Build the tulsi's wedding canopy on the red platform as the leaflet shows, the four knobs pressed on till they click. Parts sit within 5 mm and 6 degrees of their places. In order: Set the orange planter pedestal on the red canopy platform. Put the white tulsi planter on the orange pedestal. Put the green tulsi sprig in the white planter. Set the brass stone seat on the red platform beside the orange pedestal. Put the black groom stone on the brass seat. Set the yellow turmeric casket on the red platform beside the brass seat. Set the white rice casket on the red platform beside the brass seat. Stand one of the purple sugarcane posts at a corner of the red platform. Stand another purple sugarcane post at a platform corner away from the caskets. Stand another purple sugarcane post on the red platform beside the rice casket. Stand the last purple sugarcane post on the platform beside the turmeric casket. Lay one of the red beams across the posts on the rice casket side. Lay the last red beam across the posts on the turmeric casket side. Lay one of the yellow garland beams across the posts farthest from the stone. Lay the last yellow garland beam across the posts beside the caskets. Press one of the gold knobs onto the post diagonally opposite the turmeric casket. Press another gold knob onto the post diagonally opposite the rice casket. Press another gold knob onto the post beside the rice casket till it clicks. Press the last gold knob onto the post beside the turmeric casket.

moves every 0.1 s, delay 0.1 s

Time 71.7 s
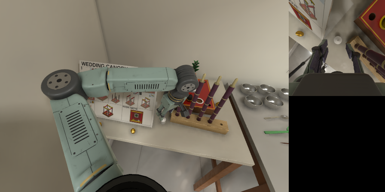C545 R527618341488597520587500550055e445558315 E486544

R501505500
hold
hold
hold
R500509502
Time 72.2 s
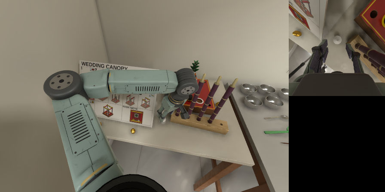C545 R528620341489597521587500549055e445559315 E486544

R499518505
R499523506
R499521505
R499519504
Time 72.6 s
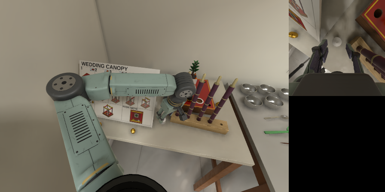C545 R527626343488597520587500549055e445562316 E486544

R498517503
R498514502
R498511502
R499507502
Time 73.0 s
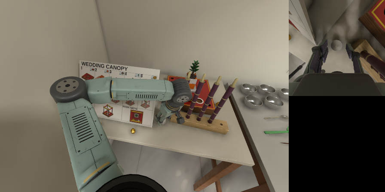C545 R527633344489597521587500549055e445565316 E486544

hold
hold
R500499499500500501471
hold
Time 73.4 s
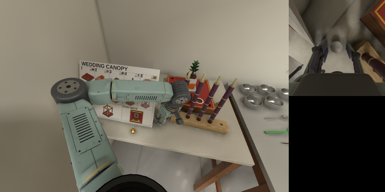C545 R527635344489597521587500549055e445566316 E486544

hold
hold
hold
hold
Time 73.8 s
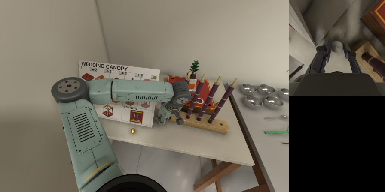C545 R527635344488597521587501549035e446566317 E486544

hold
hold
R500500500500500499493
hold
